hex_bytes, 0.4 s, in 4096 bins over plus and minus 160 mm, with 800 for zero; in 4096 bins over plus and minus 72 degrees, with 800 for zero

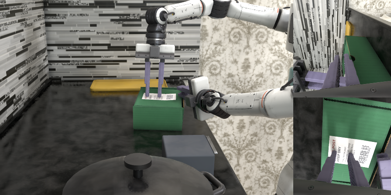R 24 329 1158, -4 98 -17, 100 3 -9, 30. L 121 322 1162, -32 10 94, 20 98 -4, 11. Base. Camera 1291, 0 28 96, 100 0 0

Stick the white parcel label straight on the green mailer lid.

7D78B77128127FF7FDC48AFC73678E7C795B82BAFE800800800
